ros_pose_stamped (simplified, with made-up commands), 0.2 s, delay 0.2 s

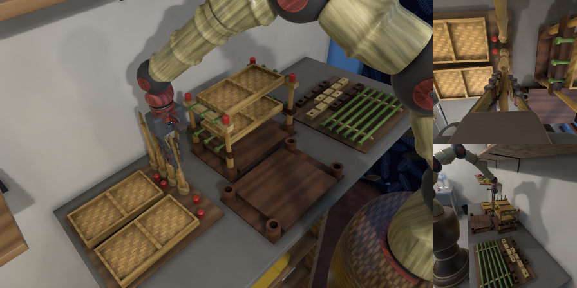R 655 205 159, 0 0 -100, 0 -100 0, 14. Base. Camera 25 516 811, 60 -44 -67, -66 -74 -10
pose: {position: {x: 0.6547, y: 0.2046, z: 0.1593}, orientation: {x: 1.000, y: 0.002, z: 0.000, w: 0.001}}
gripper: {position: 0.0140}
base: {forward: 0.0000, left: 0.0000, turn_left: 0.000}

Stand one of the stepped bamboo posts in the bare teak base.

pose: {position: {x: 0.6551, y: 0.2046, z: 0.1732}, orientation: {x: 1.000, y: 0.002, z: 0.000, w: 0.001}}
gripper: {position: 0.0001}
